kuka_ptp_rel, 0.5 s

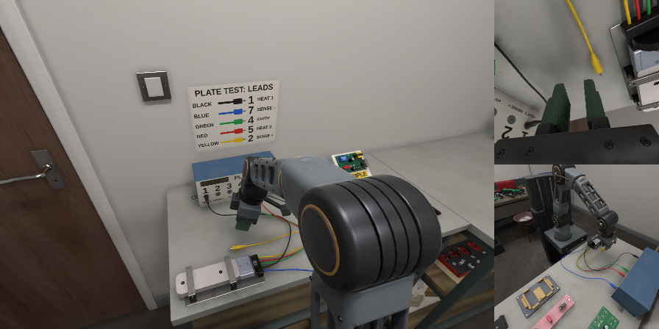R joints -2 9 112 15 56 -82, 464 53 80, 6 22 -97, -97 25 0, 22. Torso joints 389. Base. Camera 26 146 586, 80 -19 -56, -24 -97 0

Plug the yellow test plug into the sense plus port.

PTP_REL {A1 -1.59, A2 -0.21, A3 4.88, A4 1.33, A5 -1.76, A6 -11.82}
